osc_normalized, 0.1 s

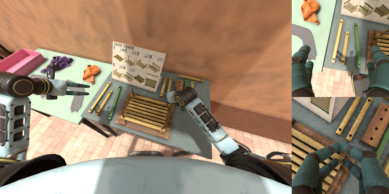R 477 -151 932, 52 11 -84, 22 -98 1, 0, tips 19 -6 130, 19 6 130, -19 11 131, -19 -10 131. L 432 360 1082, 57 -8 -82, -15 -99 0, 112, tips 19 66 131, 19 -66 131, -19 -66 131, -19 66 131. Base. Head 0 57. Camera 122 1 1488, 54 0 -84, 0 -100 0

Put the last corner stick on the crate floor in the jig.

[0.000, 0.000, 0.000, 0.000, 0.000, 0.000, 0.89, 0.000, -0.053, 0.009, 0.000, 0.057, 0.012, 0.000, 0.053, 0.013, 0.000, -0.056, 0.012, 0.000, 0.000, 0.000, 0.000, 0.000, 0.000, -1.00, 0.000, 0.000, 0.000, 0.000, 0.000, 0.000, 0.000, 0.000, 0.000, 0.000, 0.000, 0.000, 0.000, 0.000, 0.000, 0.000, 0.000]
